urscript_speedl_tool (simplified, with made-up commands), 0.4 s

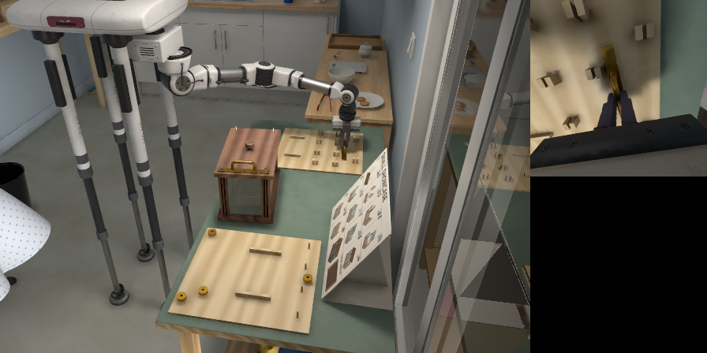R 324 925 1661, 0 100 0, 99 0 -14, 9. Base. Camera 965, -1 55 84, 100 1 0

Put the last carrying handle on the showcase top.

speedl(in_tool([-0.002, -0.002, -0.142, 0.00, 0.00, 0.00]), a=5)
rq_move(255)
set_base([0.000, 0.000, 0.000])
